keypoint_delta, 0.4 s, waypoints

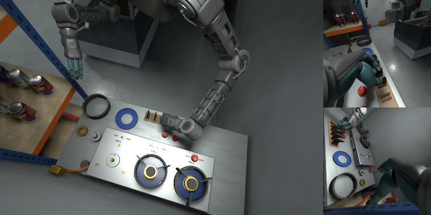R -371 623 474, -28 91 -30, 44 -15 -88, 96, tips 15 -12 123, 21 106 124, 4 106 125, -13 107 122. L 80 820 308, 11 91 40, 96 -1 -27, 22, tips 15 -28 124, 24 -65 125, 6 -66 125, -10 -40 66. Base. Camera 917, 4 91 41, 100 -4 0

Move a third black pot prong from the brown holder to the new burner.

R500500500 L501521499491499503508499498t500494500i500505500m500506500r500500500 B500500500
